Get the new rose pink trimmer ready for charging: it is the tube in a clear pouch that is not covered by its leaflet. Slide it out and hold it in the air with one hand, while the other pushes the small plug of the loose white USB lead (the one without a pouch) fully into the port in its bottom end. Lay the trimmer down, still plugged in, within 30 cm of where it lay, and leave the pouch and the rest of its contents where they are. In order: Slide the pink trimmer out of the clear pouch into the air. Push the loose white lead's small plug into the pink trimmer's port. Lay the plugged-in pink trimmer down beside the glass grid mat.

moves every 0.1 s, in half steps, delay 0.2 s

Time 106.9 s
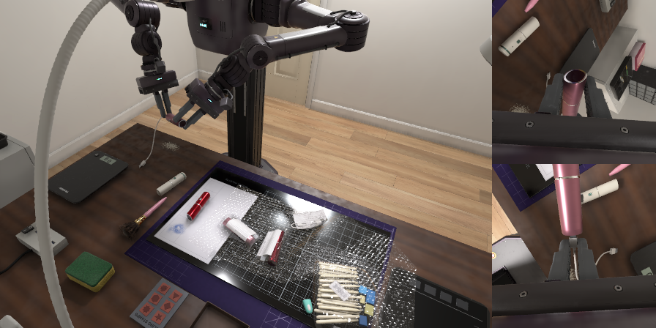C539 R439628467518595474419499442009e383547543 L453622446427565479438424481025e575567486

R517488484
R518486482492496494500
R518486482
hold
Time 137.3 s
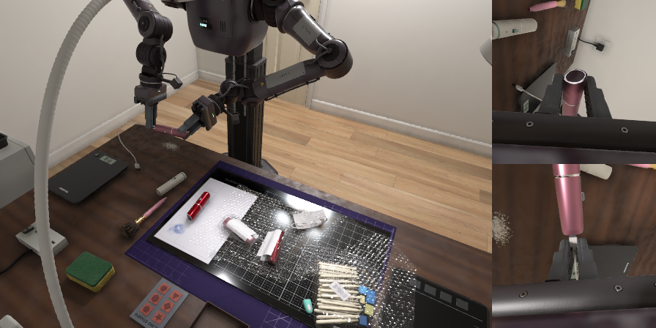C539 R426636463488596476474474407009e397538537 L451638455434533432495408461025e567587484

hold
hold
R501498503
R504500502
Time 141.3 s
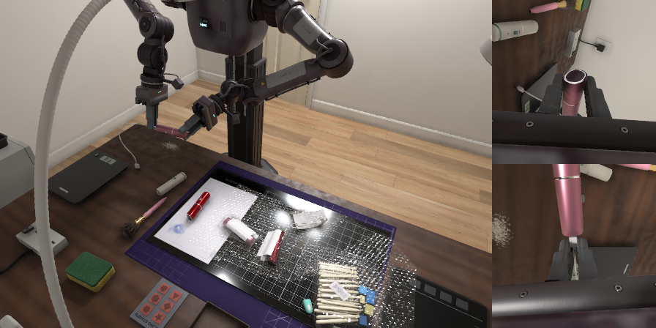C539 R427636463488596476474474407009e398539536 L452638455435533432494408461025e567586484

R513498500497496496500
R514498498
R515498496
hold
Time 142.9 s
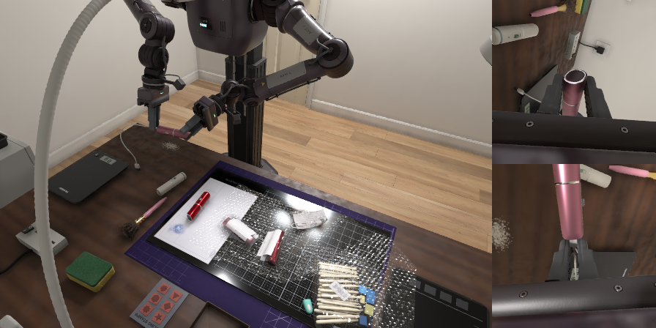C539 R429637462489596476476474407009e399539536 L453638454436534431494408461025e567586484

hold
hold
R513498502497498496500
R509496504499500497500
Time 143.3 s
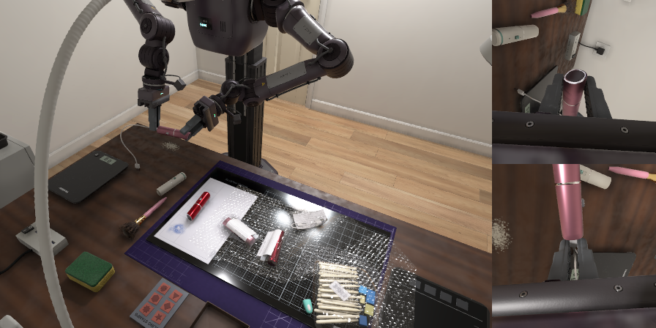C539 R429637461489596476476474406009e399540536 L453638454436534431494408461025e567586484

R504496506499502497500
R501496507498502499500
R496496507499502502500
R494496508
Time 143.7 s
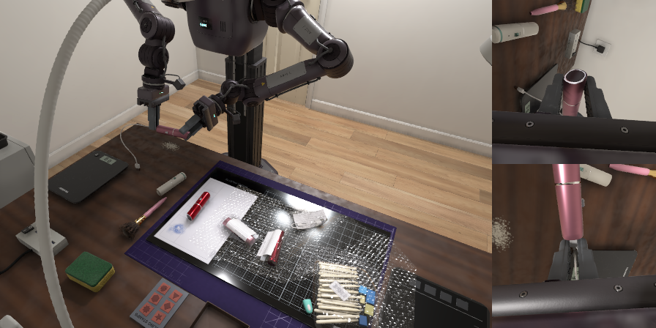C539 R428636462488596476475474407009e398539536 L452638455435533432494408461025e567586484

R492496507501502503500
R492496507
R493498505
hold
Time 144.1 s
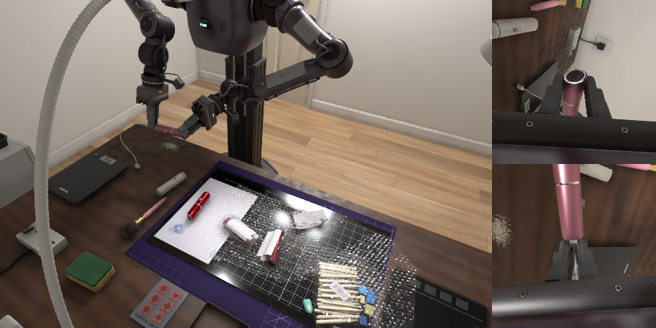C539 R427636463487596476474474407009e398538537 L451638455434533432494408461025e567586484

hold
R498500504500502500519
R499500502500500500500
hold
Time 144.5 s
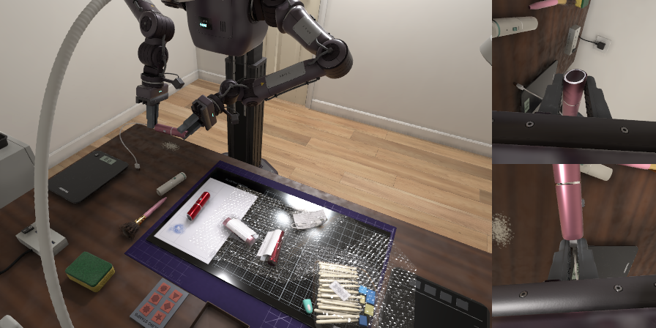C539 R427636463487596476474474407009e398538537 L451638455434533433494408461025e567586484

R498496504
R499488506
R499476511
R491460518e494474517
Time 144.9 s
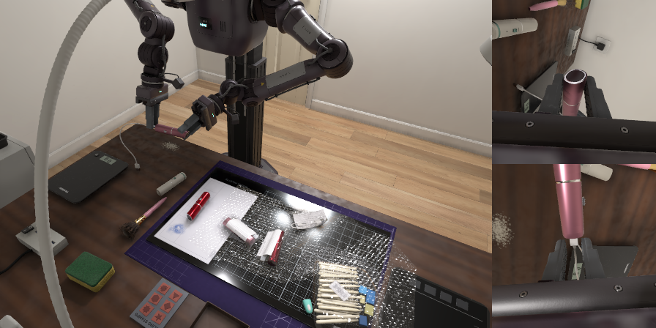C539 R427635463487596476474474407028e398538537 L451638455434533432494408461025e567586484

R478446525 Le496496496
R457440532
R440444535
R444460530
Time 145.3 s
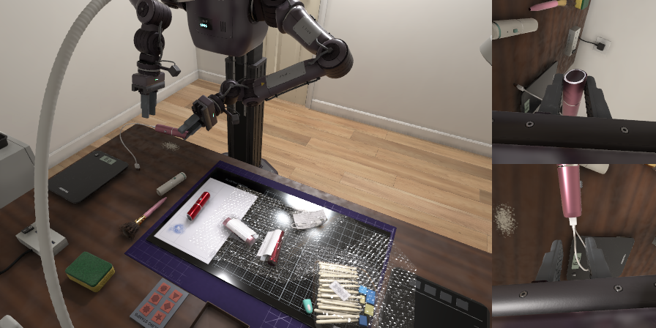C539 R422624468487596476474473407028e393531544 L451638455434533432494408461025e566586483

R458474521
R479488512
R493496505
hold
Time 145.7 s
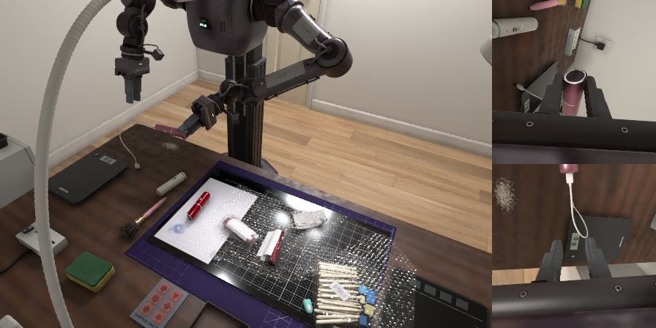C539 R413618472487596476474474407028e387527551 L451638455434533432494408461025e566586483

hold
hold
L518486505505502498500
L539474506512506495500
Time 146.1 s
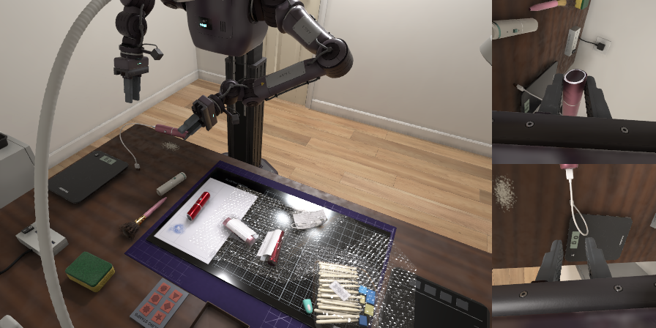C539 R413618472487596476474474407028e387527551 L451638455434533432494408461025e566586483

R503498504 L563462509518512491500
L579454508526514488500
L587462501530514486500
L588478490530514484500
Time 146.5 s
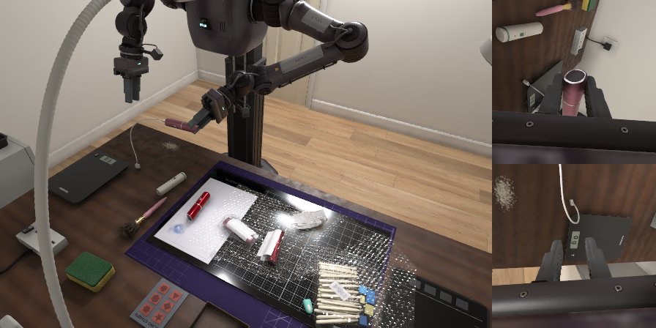C539 R413618472487596476474474407028e387527551 L461632456432543440487413452025e579576491

L582496474533512483500
L579510459534510481500
L575516453534510481500
L575520453531510482500
